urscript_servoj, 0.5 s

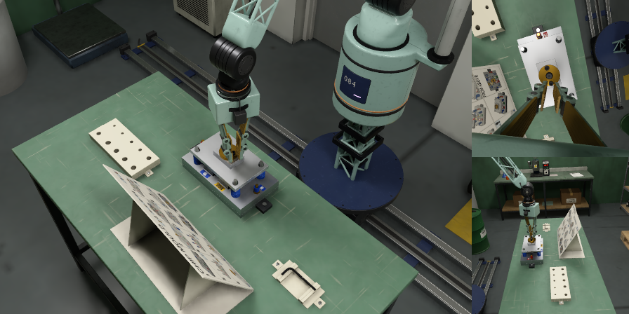R joints -3 38 108 0 34 116, 766 32 154, 0 0 -100, -92 40 0, 18. Torso joints 167. Base. Camera 1391 741 1198, -44 -50 -75, -74 67 -1
servoj([-0.0440, 0.6650, 1.8873, -0.0023, 0.5851, 2.0317])
rq_move(229)
set_torso([0.167])
set_base([0.000, 0.000, 0.0000])

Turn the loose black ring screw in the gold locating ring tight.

servoj([-0.0427, 0.6554, 1.9126, 0.0031, 0.5694, 1.1985])
set_base([0.000, 0.000, -0.0002])
